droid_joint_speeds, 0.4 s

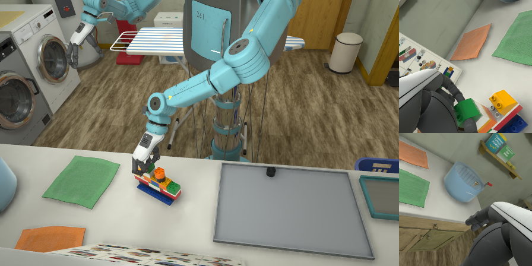R joints 30 45 -18 116 38 -89 30, 476 -308 282, 0 0 -100, 100 0 0, 96, tips 15 -12 123, 21 106 124, 4 106 125. L joints 76 22 -113 73 39 -55 93, 564 169 100, -1 4 -100, -97 -23 0, 16, tips 17 -25 107, 18 -67 108, 7 -45 63. Torso joints 508. Base. Camera 823 729 794, -48 -56 -68, -73 68 -5

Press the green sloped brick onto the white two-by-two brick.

[0.00, 0.00, 0.00, 0.00, 0.00, 0.00, 0.00, 0.00, 0.000, 0.000, 0.000, 0.000, 0.000, 0.000, 0.000, 0.000, 0.000, -0.05, -0.01, 0.00, -0.05, -0.04, 0.04, 0.01, 0.99, 0.000, 0.000, 0.000, 0.000, 0.000, 0.000, 0.000, 0.000, 0.000, 0.000, 0.000, 0.000, 0.000]
